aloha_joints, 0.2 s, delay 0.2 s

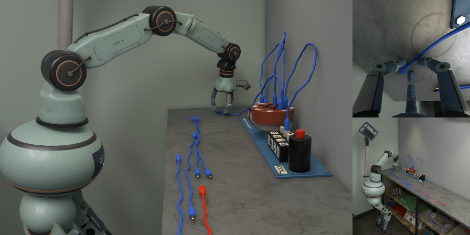R joints -31 56 57 5 62 163, 524 372 21, -10 11 -99, -70 -71 -1, 27, tips 0 -22 147, 19 11 147, -18 10 146. Torso joints 276. Base. Camera 331 -1282 432, 0 97 -25, 100 -1 -5
[-0.546, 0.982, 0.988, 0.079, 1.084, 2.853, 0.19, 0.000, -0.022, 0.147, 0.019, 0.011, 0.147, -0.018, 0.010, 0.146, 0.276, 0.000, 0.000, 0.000]

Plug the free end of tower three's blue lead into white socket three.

[-0.549, 0.959, 0.987, 0.077, 1.108, 2.859, 0.18, 0.000, -0.021, 0.147, 0.018, 0.011, 0.147, -0.018, 0.011, 0.146, 0.276, 0.000, 0.000, 0.000]
